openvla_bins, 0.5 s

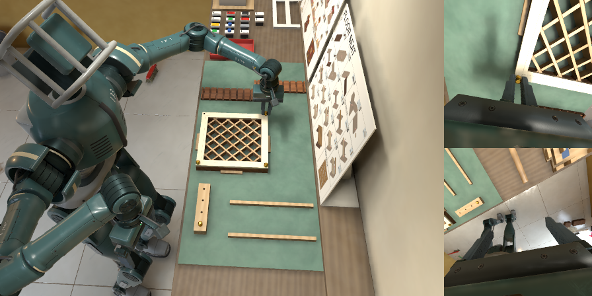R -191 216 939, 2 62 79, -30 76 -58, 110. L 170 -141 1549, 1 61 79, -100 -4 5, 13. Base. Camera 2057, -2 -62 -79

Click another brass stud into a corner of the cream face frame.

128 128 128 128 128 128 255 128 131 132 128 128 128 1 128 128 128
